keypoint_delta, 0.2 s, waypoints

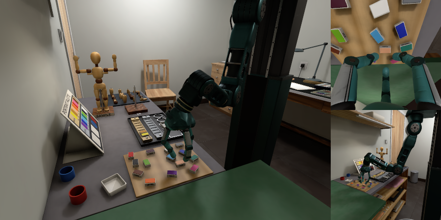R 53 358 499, 7 97 -21, 98 -11 -17, 38, tips 0 -28 152, 23 13 153, -24 14 152. Base. Camera 1215, 0 37 93, 100 1 0

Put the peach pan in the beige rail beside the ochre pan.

R499500499497500502506499500t500501500i500500499m500500500 B500500500
